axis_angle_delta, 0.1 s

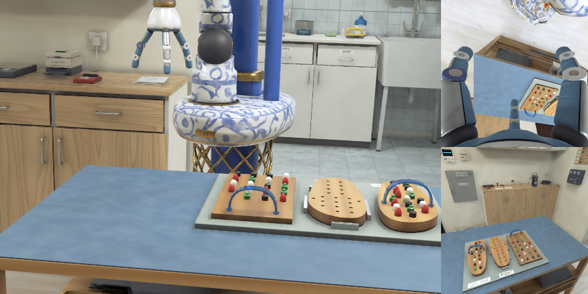R 393 -20 1053, 0 0 -100, 0 100 0, 142, tips 0 -82 147, 71 41 147, -71 41 147. Base. Camera 2009 713 1269, -92 -32 -24, -34 94 3

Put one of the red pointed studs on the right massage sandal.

position: 0.1 0.1 0.0; rotation: -0.87 0.48 0.03 0.2
base: 1.6 3.1 1.3
